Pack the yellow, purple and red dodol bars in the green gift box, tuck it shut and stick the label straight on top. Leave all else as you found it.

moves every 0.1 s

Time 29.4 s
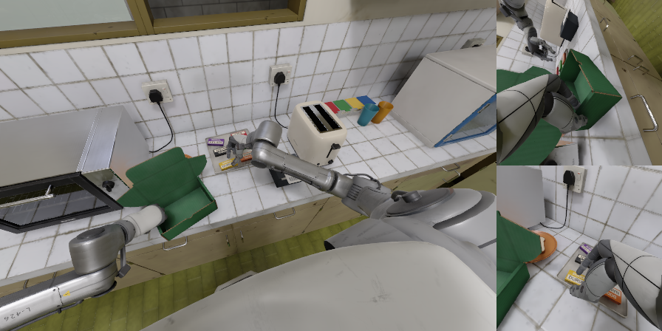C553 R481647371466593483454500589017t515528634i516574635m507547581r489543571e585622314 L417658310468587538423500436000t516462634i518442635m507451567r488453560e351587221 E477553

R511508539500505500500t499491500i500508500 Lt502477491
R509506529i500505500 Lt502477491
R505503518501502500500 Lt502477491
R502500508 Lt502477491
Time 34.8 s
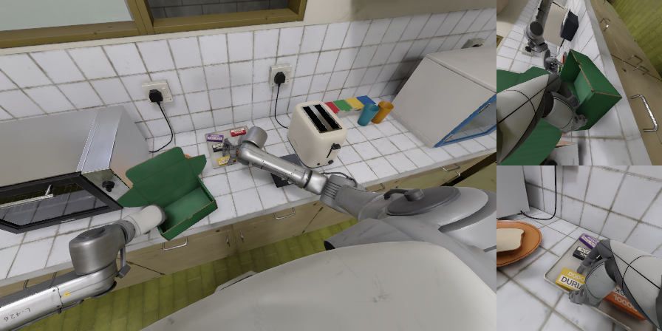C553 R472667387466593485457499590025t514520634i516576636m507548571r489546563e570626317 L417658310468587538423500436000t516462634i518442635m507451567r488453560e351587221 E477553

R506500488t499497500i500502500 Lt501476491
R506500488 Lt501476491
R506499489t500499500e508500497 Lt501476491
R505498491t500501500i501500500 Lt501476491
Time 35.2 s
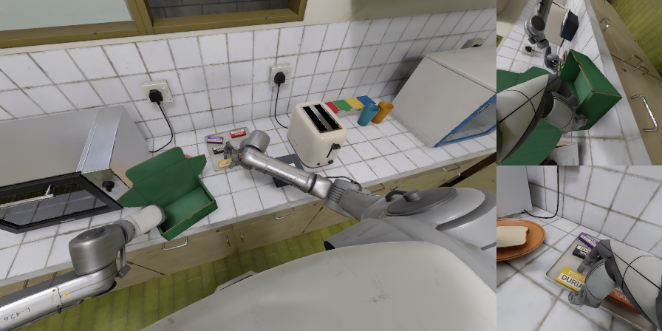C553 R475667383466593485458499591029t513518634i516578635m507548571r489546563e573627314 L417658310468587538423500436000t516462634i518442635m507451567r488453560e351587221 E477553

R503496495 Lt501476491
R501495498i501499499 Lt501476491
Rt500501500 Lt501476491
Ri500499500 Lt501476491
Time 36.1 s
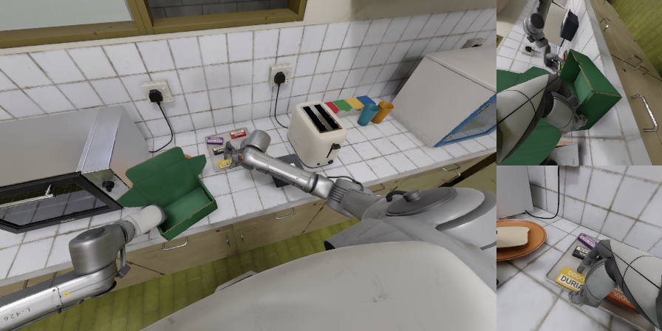C553 R475666382466593485457499590027t513519634i517578635m507548571r489546563e574627314 L417658310468587538423500436000t516462634i518442635m507451567r488453560e351587221 E477553

Lt501476491
Lt501476491
Ri499503500m500500503r500499503 Lt501476491
Rm500499506r500499505 Lt501476491
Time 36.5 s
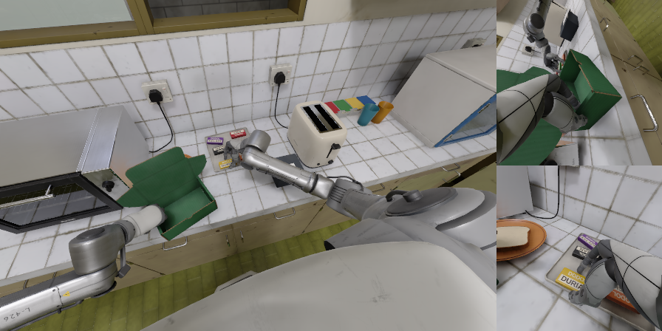C553 R475666382466593485457499590027t513519634i517578635m507548571r489545563e574627314 L417658310468587538423500436000t516462634i518442635m507451567r488453560e351587221 E477553

R501499501m500500506r500499506 Lt501476491
R500499504i500502500m500500505r500499505 Lt501476491i504520491
R498499506i500501500m500500504 Lt501476491
R497500507r500499502 Lt500476491
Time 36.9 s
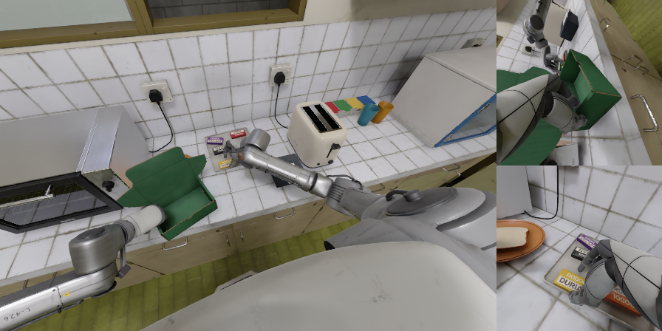C553 R474666384466593485457499590028t513519634i516581635m507547579r489544570e573626315 L417658310468587538423500436000t516462634i518442635m507451567r488453560e351587221 E477553

R498500507r500500501 Lt500476491
R498499508 Lt500476491
R498498507 Lt500476491
Rt500501500 Lt500476491
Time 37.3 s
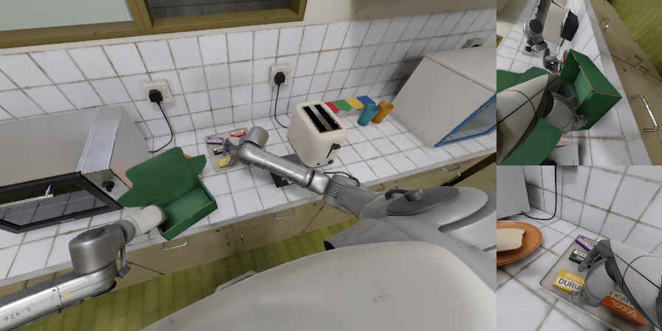C553 R473666387466593484457500590028t513519634i516581635m507547580r489544571e571625317 L417658310468587538423500436000t516462634i518442635m507451567r488453560e351587221 E477553

Lt500476491
Lt500476491
Lt500476491
R500500499 Lt500476491
R500501498 Lt500476491
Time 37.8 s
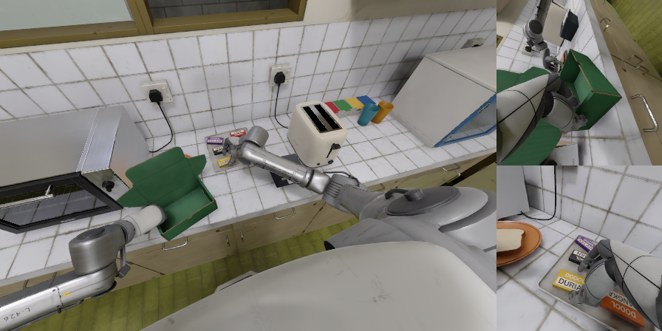C553 R473666387466593485457499590028t514520634i516581635m507547580r489544571e571625317 L417658310468587538423500436000t516462634i518442635m507451567r488453560e351587221 E477553

R499503497 Lt500476491
R499505496 Lt500476491
R498506497 Lt500476490
Lt500476490
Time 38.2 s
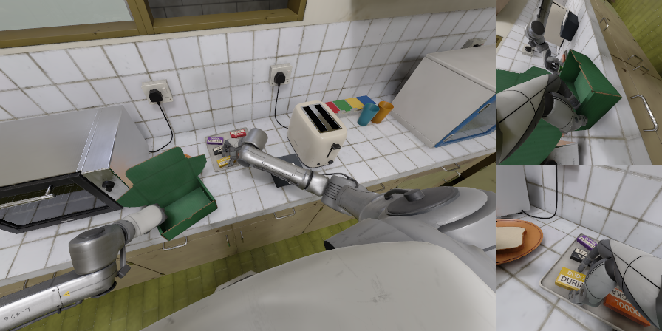C553 R472668386466593484457499590028t514520634i516581635m507547580r489544571e570626316 L417658310468587538423500436000t516462634i518442635m507451567r488453560e351587221 E477553

R500501499 Lt500476491
Lt500476490
Rt500503500i500496500 Lt500476490
Rt501504500 Lt500476491
Ri500495500 Lt500476491
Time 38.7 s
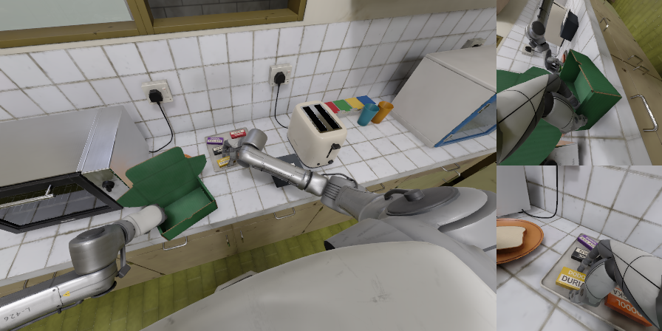C553 R472669386466593484457500590025t514522634i516578635m507547580r489544571e570626316 L417658310468587538423500436000t517462634i518442635m507451567r488453560e351587221 E477553

Rt501504500i500495500 Lt500476491
Ri500499500 Lt500476491
Ri500497500 Lt500476491
Rt500508499i501493499m500500497r500500498 Lt500476491
Rt501511498i502489498r500500497 Lt500476490
Rt500511498m500500496r500500497 Lt500476490
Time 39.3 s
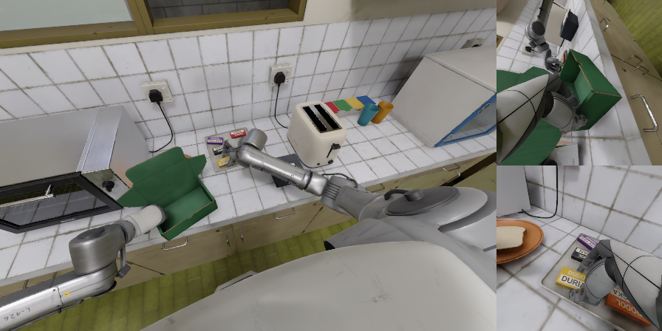C553 R472669386466593484457500590022t514523634i517575636m507547578r489544569e570626316 L417658310468587538423500436000t516462634i518442635m507451567r488453560e351587221 E477553

Rt501513497i501488497m500500497r500500497 Lt500476490
Rt501513498m500500497r500500497 Lt500476491
Rt501512498m500500497r500500497 Lt500476490
Rt501512498m500500497r500500497 Lt500476490
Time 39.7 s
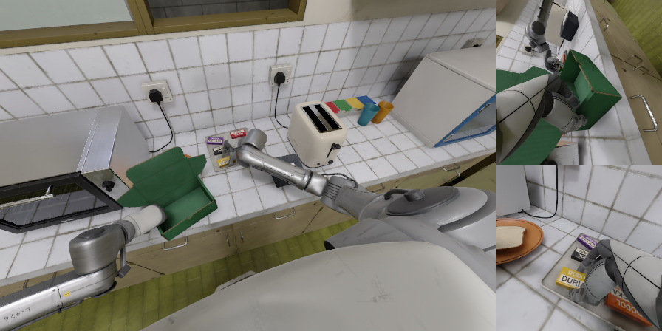C553 R472669386466593484457500590021t514524634i516575635m507547574r490544565e570626316 L417658310468587538423500436000t516462634i518442635m507451567r488453560e351587221 E477553

R502496500 Lt500476491
R502491500t501512498m500500497r500501497 Lt500476490
R503481499500499500500t501510498i501492498m500500497 Lt500476490
R505472496t500506499i500495499m500501498 Lt500476491
